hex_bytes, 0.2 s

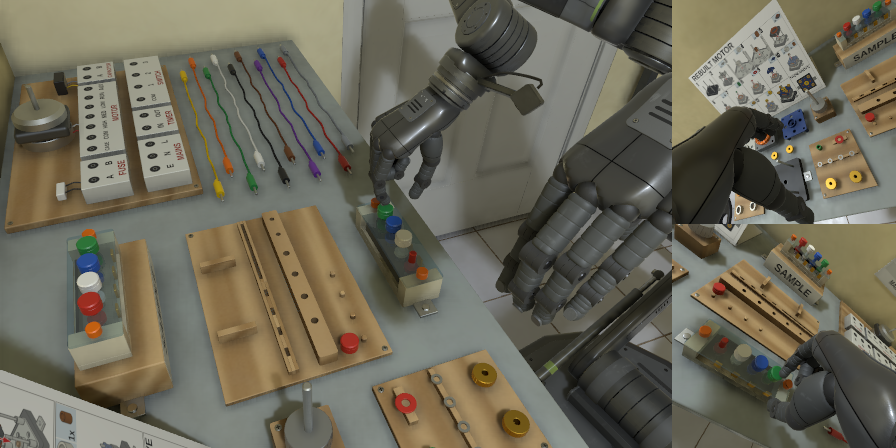R 93 445 549, -2 100 -2, -94 -3 -35, 16, tips 14 24 124, 15 67 125, 6 43 74, -10 40 66, -22 39 60. L 180 277 275, 0 100 0, 86 0 51, 96, tips 15 12 123, 21 -106 124, 4 -106 125, -13 -107 122, -28 -104 102. Camera 517, 1 67 74, 100 -2 0

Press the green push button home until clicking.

7FD7FA803800800800D278008008008088137FD800800800800800800800800800800800800800800800000800800800800800800800800800800800800800800800
